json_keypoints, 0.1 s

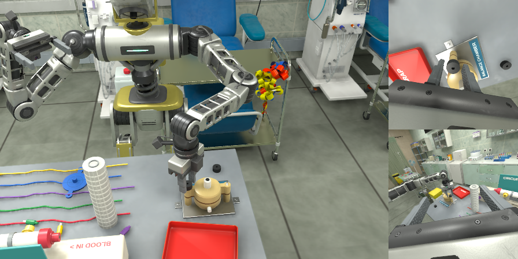R 326 -223 399, 65 75 -13, 75 -66 1, 110. L 549 159 94, 0 0 -100, -82 57 0, 39. Camera 1296 166 867, -79 2 -61, 3 100 -2
{"right": {"points": [248.1, -312.4, 414.9, 277.4, -180.2, 398.0, 375.4, -265.7, 399.7]}, "left": {"points": [547.9, 159.3, 213.6, 524.3, 175.9, 93.4, 572.7, 142.6, 93.7]}}

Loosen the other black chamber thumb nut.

{"right": {"points": [247.9, -312.3, 415.0, 277.4, -180.1, 398.0, 375.3, -265.7, 399.7]}, "left": {"points": [548.0, 159.6, 213.5, 535.9, 185.8, 93.4, 561.1, 132.8, 93.7]}}
